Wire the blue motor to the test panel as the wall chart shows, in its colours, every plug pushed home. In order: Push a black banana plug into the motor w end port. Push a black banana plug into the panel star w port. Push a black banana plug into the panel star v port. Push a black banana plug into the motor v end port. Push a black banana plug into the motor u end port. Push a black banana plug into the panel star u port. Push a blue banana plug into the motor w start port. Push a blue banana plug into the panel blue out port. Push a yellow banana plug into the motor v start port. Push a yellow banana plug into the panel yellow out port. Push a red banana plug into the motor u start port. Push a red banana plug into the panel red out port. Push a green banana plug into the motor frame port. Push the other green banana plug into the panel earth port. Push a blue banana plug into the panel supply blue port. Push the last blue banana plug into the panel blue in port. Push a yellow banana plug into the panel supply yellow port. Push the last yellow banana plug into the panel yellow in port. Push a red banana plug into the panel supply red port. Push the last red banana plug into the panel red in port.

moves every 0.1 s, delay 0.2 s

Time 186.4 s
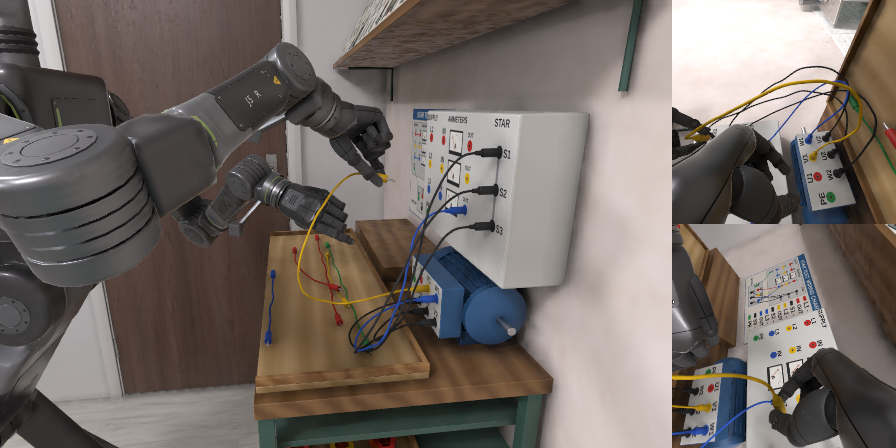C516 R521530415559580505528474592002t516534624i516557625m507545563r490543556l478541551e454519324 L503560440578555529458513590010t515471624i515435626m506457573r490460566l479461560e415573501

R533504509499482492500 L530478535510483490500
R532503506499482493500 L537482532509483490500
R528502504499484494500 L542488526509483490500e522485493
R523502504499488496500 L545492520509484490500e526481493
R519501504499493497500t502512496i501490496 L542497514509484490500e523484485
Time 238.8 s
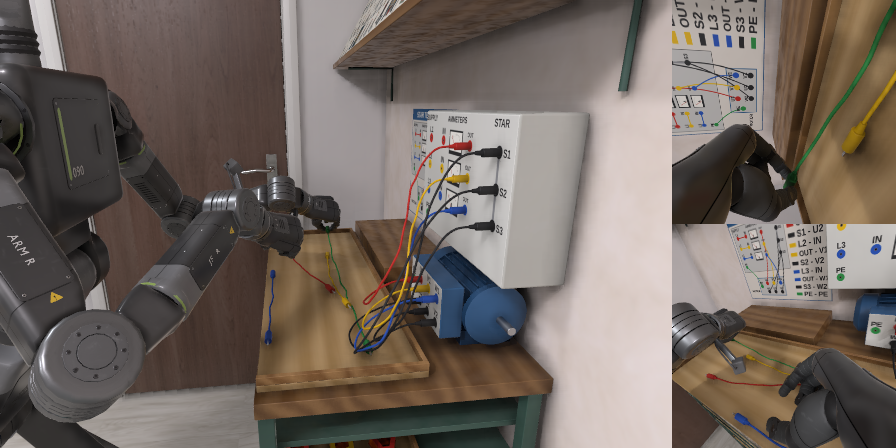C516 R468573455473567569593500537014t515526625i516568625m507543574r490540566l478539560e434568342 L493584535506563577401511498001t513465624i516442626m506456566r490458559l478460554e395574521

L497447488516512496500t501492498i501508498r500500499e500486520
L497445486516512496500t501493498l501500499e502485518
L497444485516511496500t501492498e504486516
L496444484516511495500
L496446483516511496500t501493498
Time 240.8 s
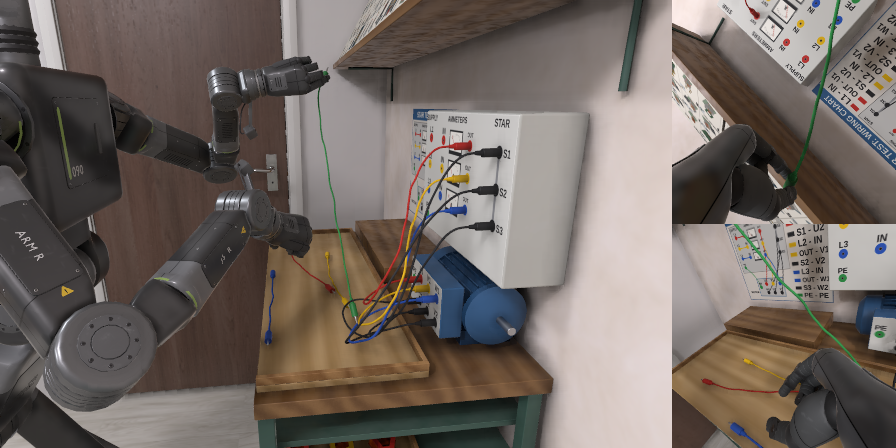C516 R475574460473567569593500537014t515526625i516568625m507543574r490540566l478539560e438566347 L492484501567479572427499568001t513465624i516442626m506455563r490457556l478458551e420538538

R531513525 L498459498t501493498r500501502
R529515526 L498461499
R526517527 L498464499
R522517528 L499468499
R516516527 L498472498
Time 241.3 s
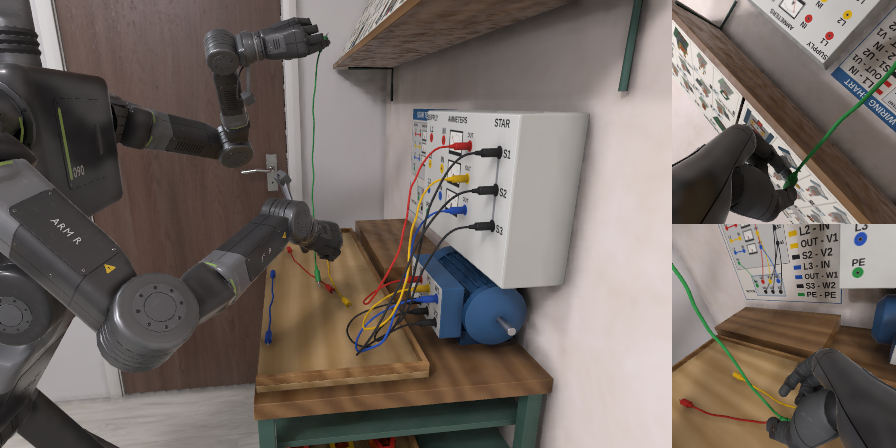C516 R490582473472567569593500537014t515526625i516568625m507543574r490540566l478539560e445564362 L492465500567480572427500568001t513465624i516442626m506456565r490458558l478459552e430525534

R509512523 L498477498500500499500
R503508515 L498482499
R500504508 L499488498
hold
hold
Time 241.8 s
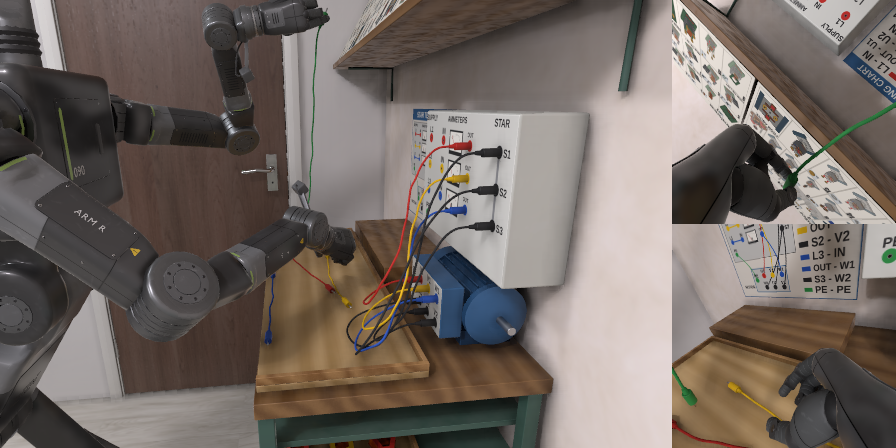C516 R495588484473567569593500537014t515526625i516568625m507543574r490540566l478539560e446563373 L492455500567479572427500568001t513465624i516442626m506456565r490458558l478459552e434518532

hold
hold
hold
Lt502493498m500500501l501500501
hold
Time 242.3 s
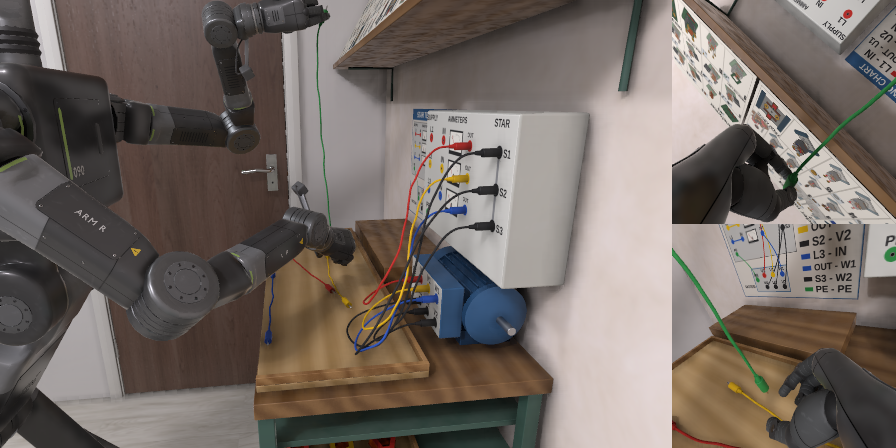C516 R495588484473567569593500537014t515526625i516568625m507543574r490540566l478539560e446563373 L493455500567479572427500568001t513465624i516442626m506456565r490458558l478459552e434518532

hold
hold
hold
hold
hold
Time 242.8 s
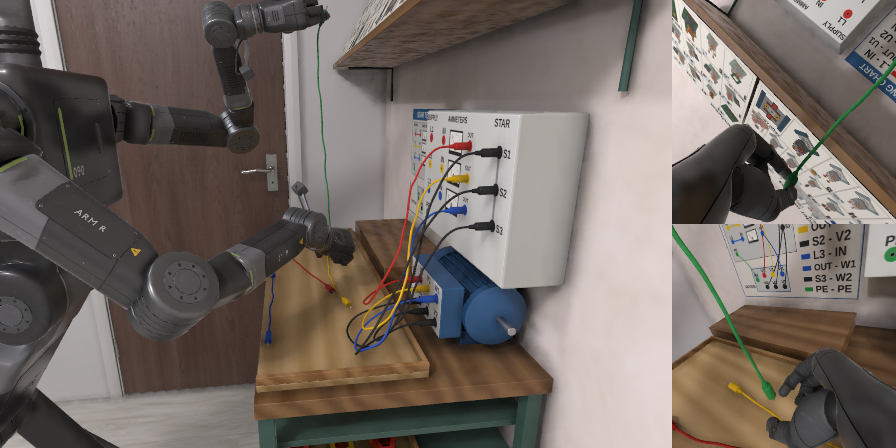C516 R495588484473567569593500537014t515526625i516568625m507543574r490540566l478539560e446563373 L493455500567479572427500568001t513465624i516442626m506456566r490458559l479459553e434518532

hold
hold
hold
hold
hold
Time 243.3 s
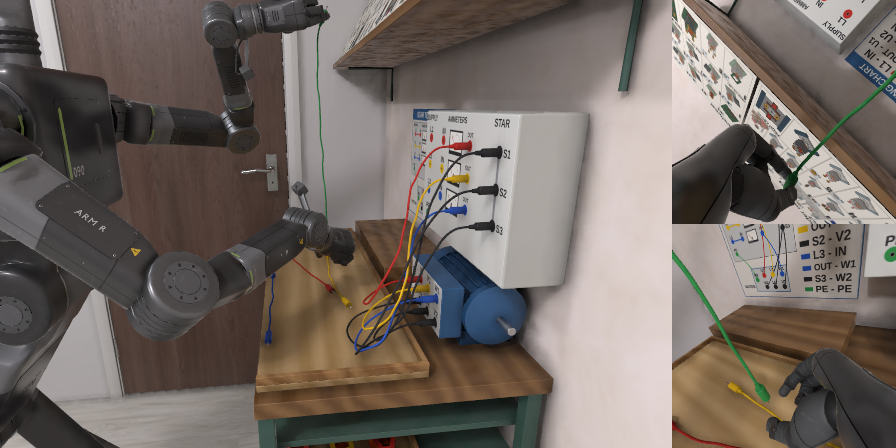C516 R495588484473567569593500537014t515526625i516568625m507543574r490540566l478539560e446563373 L493455500567479572427500568001t513465624i516442626m506456566r490458559l479459553e434518532

hold
hold
hold
hold
hold
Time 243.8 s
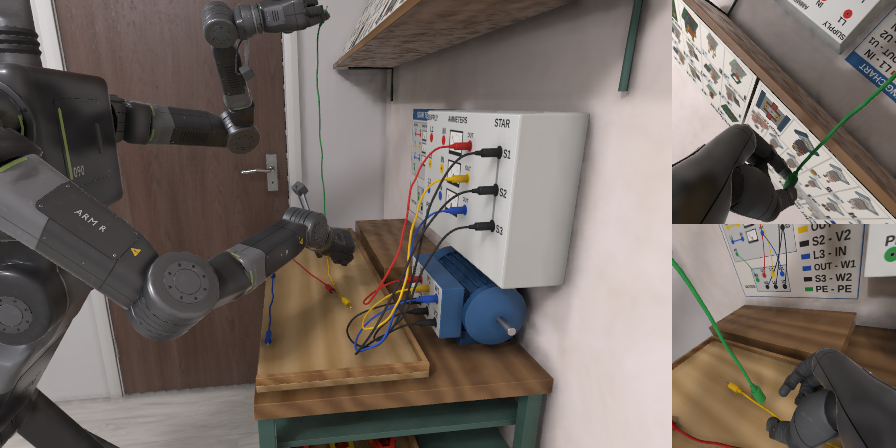C516 R495588484473567569593500537014t515526625i516568625m507543574r490540566l478539560e446563373 L493455500567479572427500568001t513465624i516442626m506456566r490458559l479459553e434518532

hold
hold
hold
hold
hold
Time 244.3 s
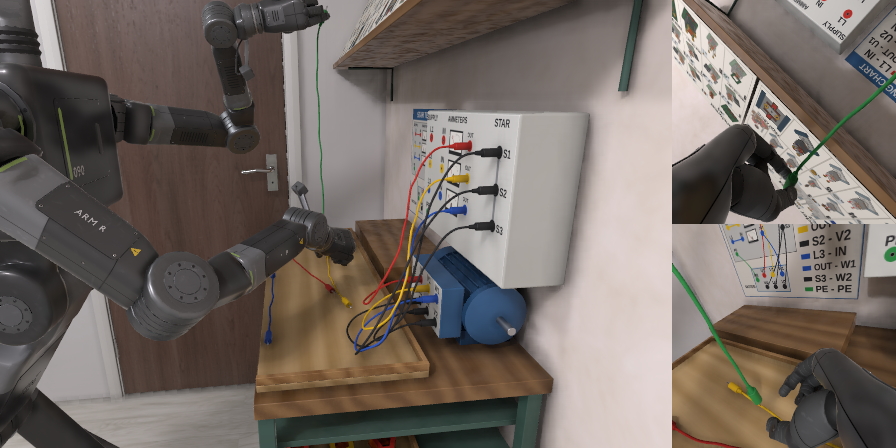C516 R495588484473567569593500537014t515526625i516568625m507543574r490540566l478539560e446563373 L493455500567479572427500568001t513465624i516442626m506456566r490458559l479459553e434518532

hold
hold
hold
hold
hold
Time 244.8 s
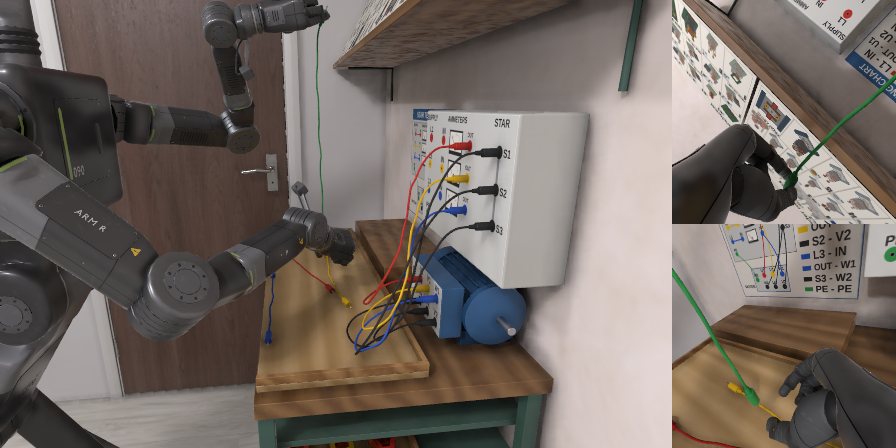C516 R495588484473567569593500537014t515526625i516568625m507543574r490540566l478539560e446563373 L493455500567479572427500568001t513465624i516442626m506456566r490458559l479459553e434518532

hold
hold
hold
hold
hold
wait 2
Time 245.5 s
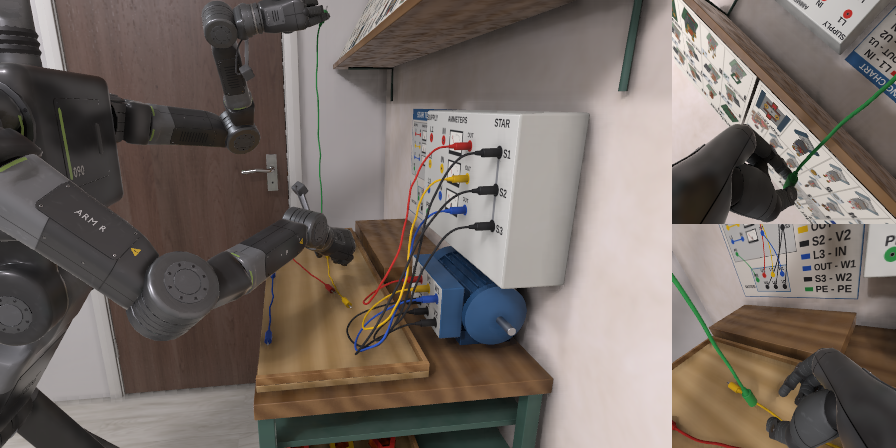C516 R495588484473567569593500537014t515526625i516568625m507543574r490540566l478539560e446563373 L493455500567479572427500568001t513465624i516442626m506456566r490458559l479459553e434518532

hold
hold
hold
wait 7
R495499508501500499500t500501500i500499500
R491500517502500497500t500505499i500498500
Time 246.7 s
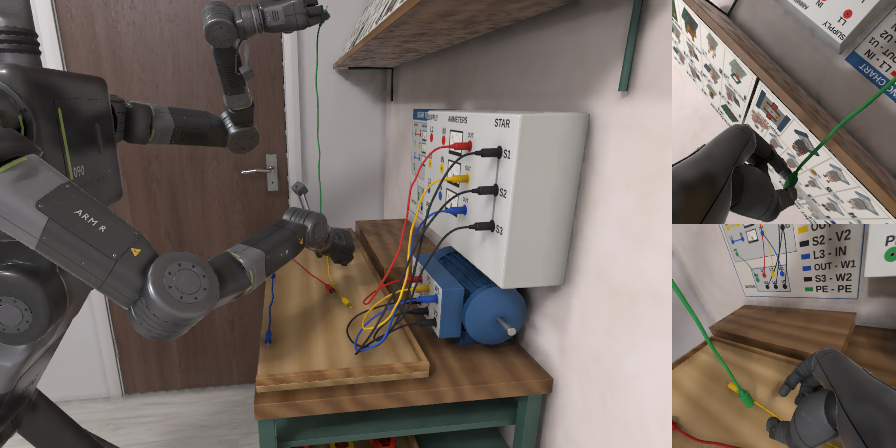C516 R495588484473567569593500537014t515526625i516568625m507543574r490540566l478539560e446563373 L493455500567479572427500568001t513465624i516442626m506456566r490458559l479459553e434518532

R488500524t500501500i500499500
R489499525501500498500t500503499i500498499
R492498519t500498500i499500500e500497515
R494499512e503495508
Re503496502
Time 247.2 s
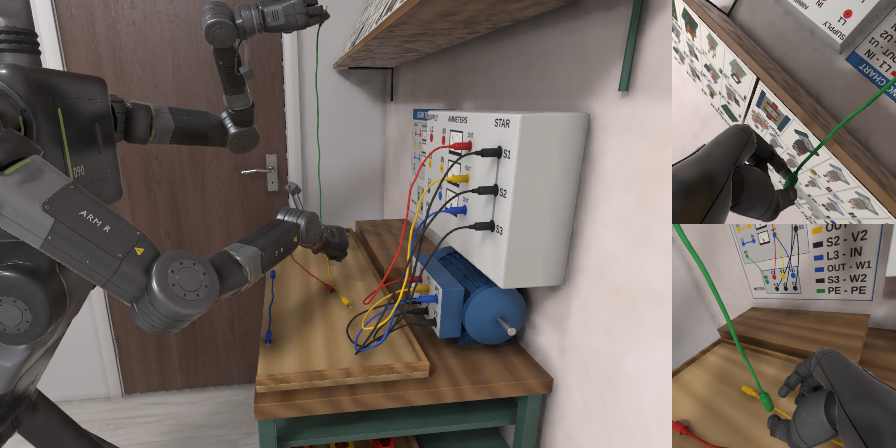C516 R491589494475566570593496537010t515529624i516566625m507543574r490540566l478539560e443564381 L492455500567479572427500568001t513465624i516442626m506456566r490458559l479459553e434518532

hold
hold
Rt500502500i500498500
Rt500504500i500496500
Rt500504500i500496500
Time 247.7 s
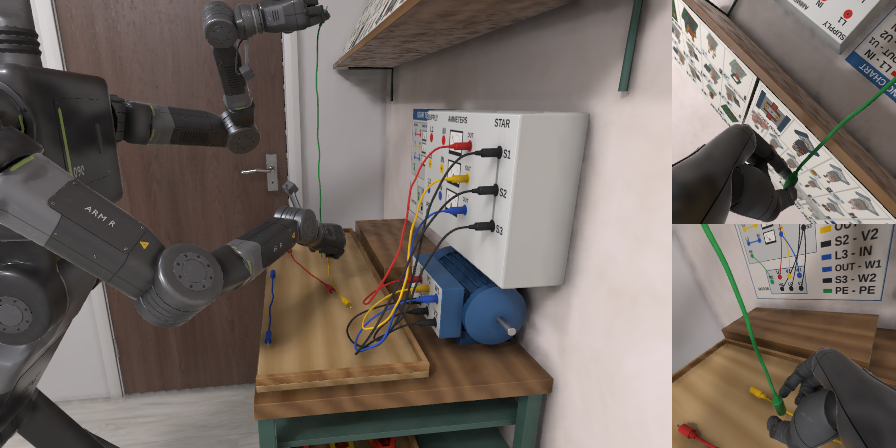C516 R490589496475566570593496537013t515527624i515567625m507543574r490540566l478539560e444563382 L493455500567479572427500568001t513465624i516442626m506456566r490458559l479459553e434518532

Rt500504500i501495500
Rt500503500i501495500
Rt500503500i501495500
Rt500503500i500496500
Rt500499500i500498500
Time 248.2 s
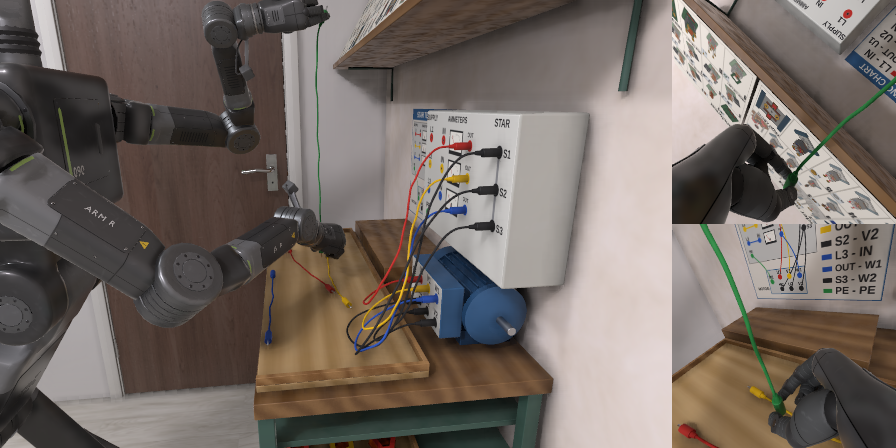C516 R490589496475566570593496537004t515533624i516560625m507544574r490540566l478539560e444563382 L493455500567479572427500568001t513465624i516442626m506456566r490458559l479459553e434518532

Rt500504499i500496499m500500499r500500499
Rt500508497i501492497m500500497r500500497l501501498
R499497499t501510497i502491497l501501497
R499491499t501510497i502491497m500500497r500500497
R500484499m500500497r500500497l501500498
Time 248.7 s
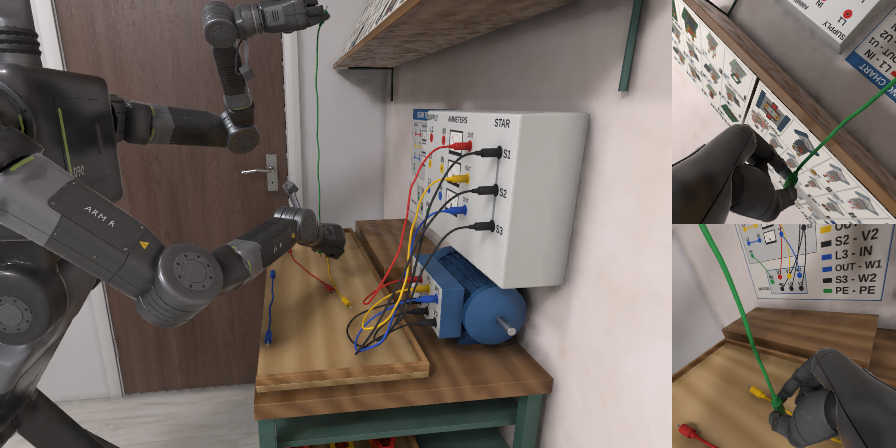C516 R490589496475566570593496537002t515534624i516557625m507544572r490540564l479539558e444563382 L493455500567479572427500568001t513465624i516442626m506456566r490458559l479459553e434518532

R500480499i501491497m500500497r500500497l501500498
R499481499m500500497r500500497l500500498
R499487499
Rm500500497r500501497l500500498
hold
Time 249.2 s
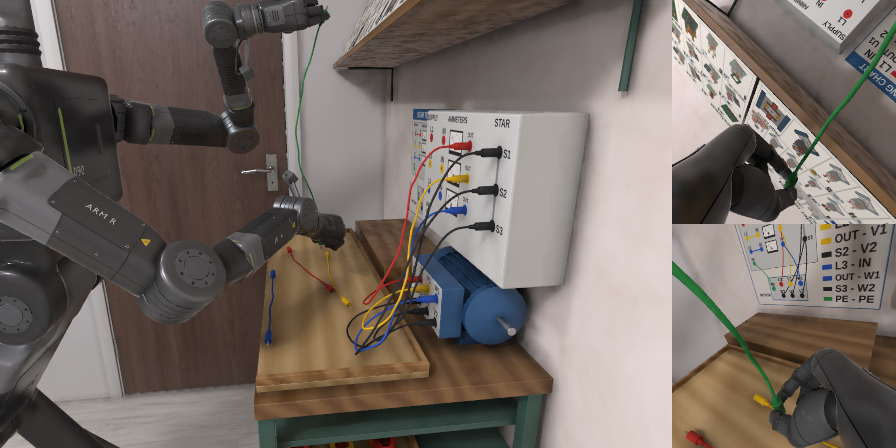C516 R490582496475567570593496537001t515534624i516557625m507544568r490540560l479540555e446561381 L493455500567479572427500568001t513465624i516442626m506456566r490458559l479459553e434518532

Rm500500497l500501498
hold
R498497497499500498500t501511497i501490496m500501498r499501499l500501498 L498501498500501501500
R497495495497500496500 L497506497499502503500
R496491490494501492500t502511497r500501499l500501499 L495513496497503507500
R495486484492502488500r500501499 L494521494495504511500
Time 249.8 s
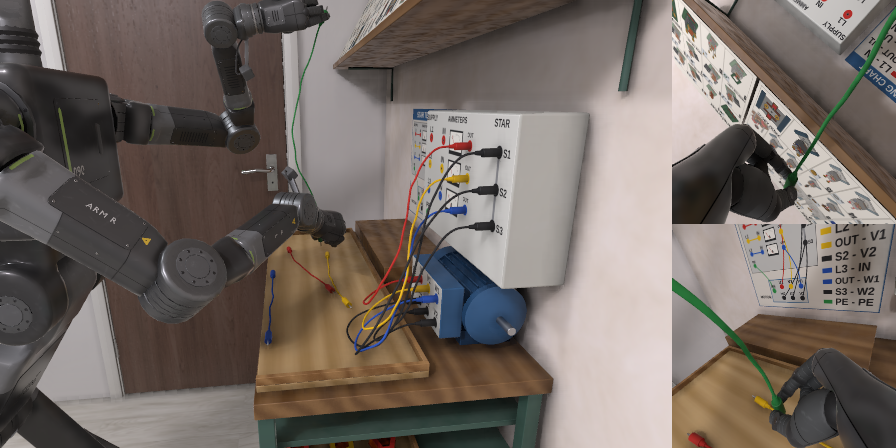C516 R490581495476568570593495537002t515534624i516557625m507545563r490541557l478541552e446561381 L492456500567480571427500569001t513465624i516442626m506456566r490458559l479459553e434518532

R494481478490502485500 L492529492494505513500
R494478474489503484500 L491535489494505514500
R494476469489503483500e506495479 L491541487494504515500
R493475466490503483500e506494476 L491546485493504515500
R492475463490503483500e506494475 L491550482493504516500t502491498i501509497
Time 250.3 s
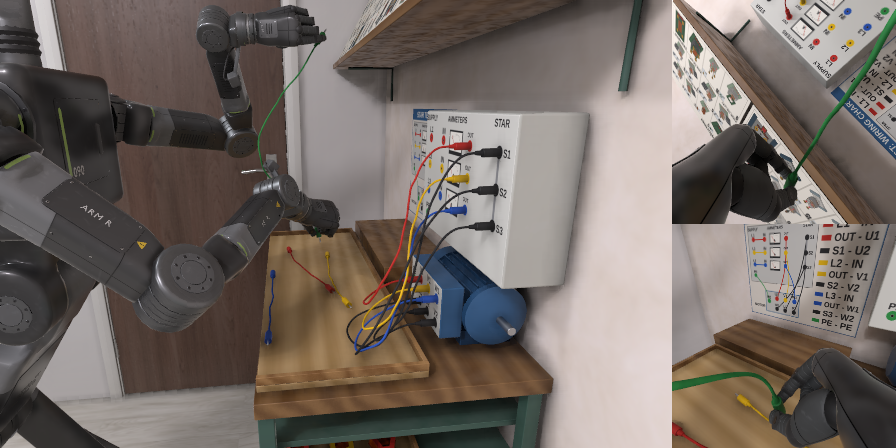C516 R489573485496581559591479535002t515534624i516557625m507545563r490542556l478542551e447561373 L490471497575500567434492574001t513465624i516442626m506456566r490458559l479459553e433523532

R493475462490503483500 L490551480494504516500t502490497i501510496m500500499r500499499l500500499
R494475461490503483500 L491551478494503516500t502489497i501511496m500500498r499499498l500499498
R494476461490504483500 L491551477493503516500t502490497i501510497m500500497e497519494
R494478461489505483500 L493551476493503516500t502491498i501508498e494515499
R495479460489505483500 L493550475493503515500t502490497i501510497e493511502
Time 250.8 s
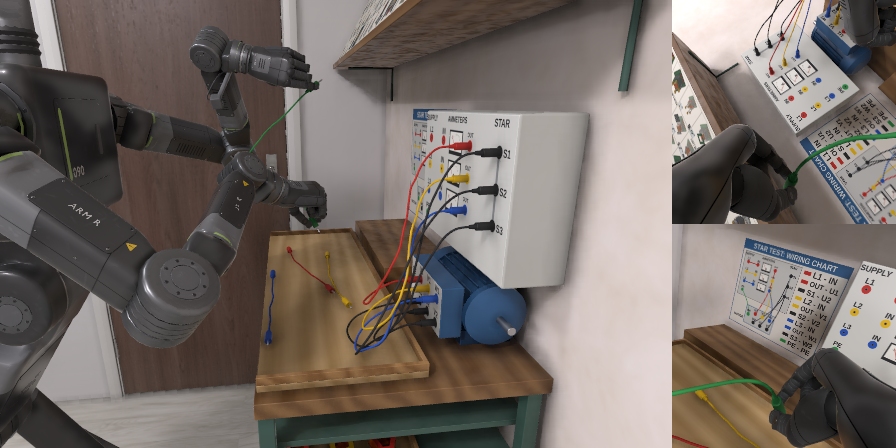C516 R487562466524586544584458535002t515534624i516557625m507545563r490542556l478542551e449558361 L486497487575528560442484580001t513465624i516443626m506455565r490457557l478459552e432533529

R496479460488505483500 L495550473493503515500t502491498i501509497e495511499
R497480459488506484500 L496550472492503515500t502492498i501507497m500500501l500500501e496517494
R498481459487506485500 L498549471492503515500t502493498i501507498m500500502r500500501l501501501
R500483459487507486500 L500548470492503515500i501506498m500500502
R502484459485507488500e504484479 L503548469491504515500m500500502r500501502l501501501
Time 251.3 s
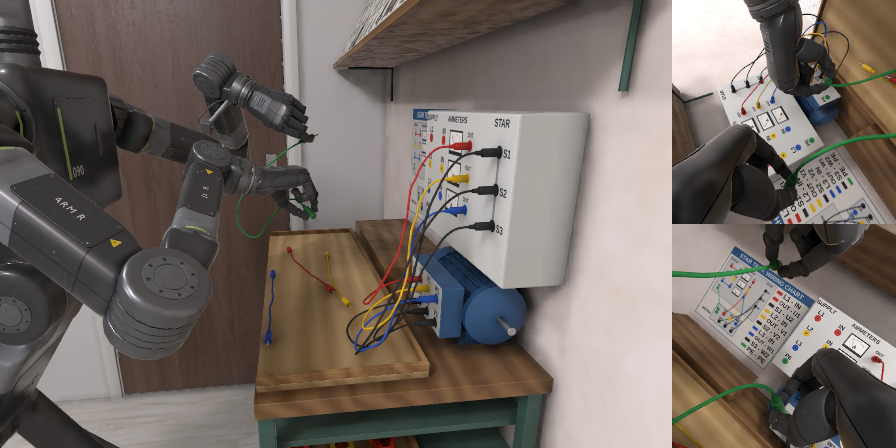C516 R486552446552582525573442537002t515534624i516557625m507545563r490542556l478542551e451553349 L483524474567554551450481585001t513465625i516443626m507455564r489457557l478458552e429541527

R504485460484507489500e505481480 L505547470490504514500t501494498
R506485460483507491500e505480480 L509546470489504512500l500500501
R508487461483508493500e504480481 L512545471489504510500t501492498i501508498
R513488461482507494500 L517545472488505507500t501491497i501509497r500500499
R517490463481507495500 L521544474487506502500t502490497i502510497m500500499r500499498l500499499
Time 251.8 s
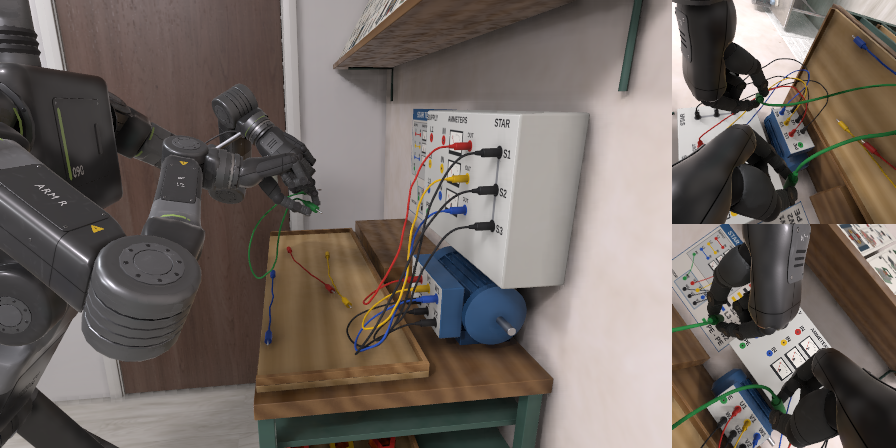C516 R489544425569573497566439544002t515534624i516557625m507545563r490542556l478542551e452545339 L486549459554576536460485590001t513465624i516442626m507456566r490458559l478459553e427554519

R521492468481506495500 L527543477486506498500t502489497i502511496m500500498l500499498
R523494475482505495500 L532541480487507494500t502487497i502512496r500499498
R524496482483504494500 L537537485488508491500t502487496m500500498
R523497489485504494500 L541534489489509489500e489516489
R520498495489502495500 L540527493490509489500e496510489
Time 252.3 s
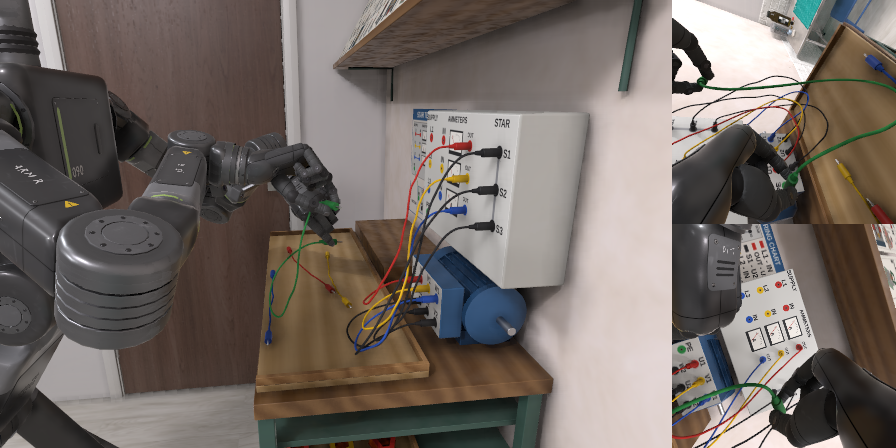C516 R500540408574560469565449555002t515534624i516557625m507545563r490542556l478542551e453536331 L500572446556582514470505595001t513465625i516443626m507455564r490457557l478458552e419565514

R515499498493501496500 L538522496490510491500i502513495
R510499499 L535515500491508493500
R504499500499500499500 L532510503494506496500
L529507504496504498500
L525504503
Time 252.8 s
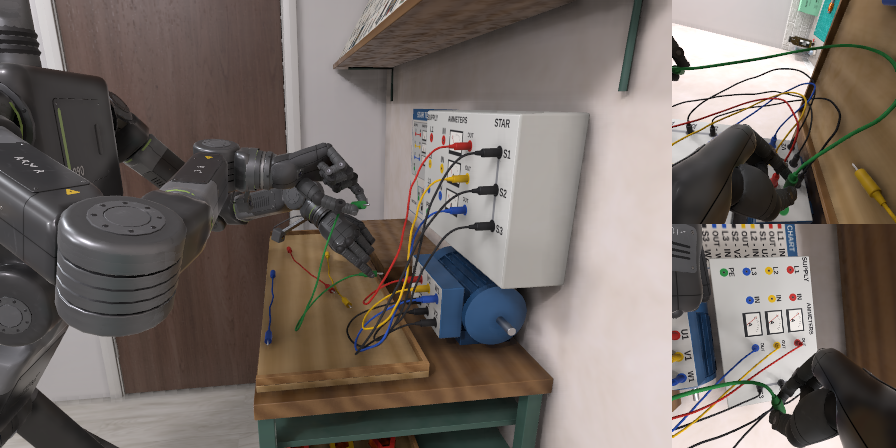C516 R509539405576550459564452560002t515534624i516557625m507545563r490542556l478542551e454535332 L519584442567574492486523596001t513465624i516443626m507455563r490457556l478458552e422565510

L519502502t502489497i502510497l500500499
L513499502t502493498i501506498l501500500
L507498501t502494498i501505498m500500501r500500501l501500501
Lm500500502r500501502l501501502
Lm500500503
